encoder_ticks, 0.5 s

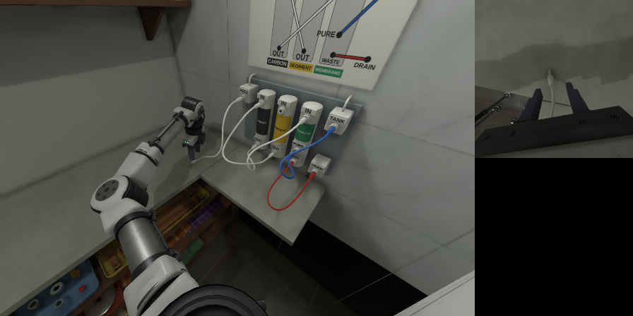R joints -31 85 75 75 -73 -103 -97, 869 -35 69, 9 11 -99, 83 -56 2, 46. Torso joints 574. Base. Head -19 41. Camera 250 -27 554, 72 -24 -66, -32 -95 0
1697,3020,2906,2904,1215,876,945,46,574,0,0,2048,1837,2515

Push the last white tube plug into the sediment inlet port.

1687,3005,2898,2897,1203,878,968,46,574,0,0,2048,1836,2516
